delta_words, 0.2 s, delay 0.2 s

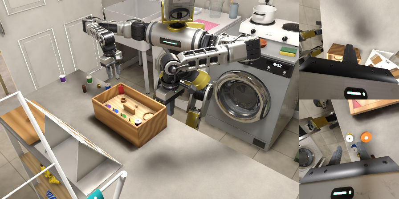R -224 723 1216, 3 100 2, -69 4 -72, 46. L 50 650 793, 0 100 0, -69 -1 -72, 0. Base. Camera 852, -3 59 80, 100 5 0

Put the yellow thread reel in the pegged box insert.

R down 50 away 3 tipaway 2 tipright 1 L right 0 B500500500
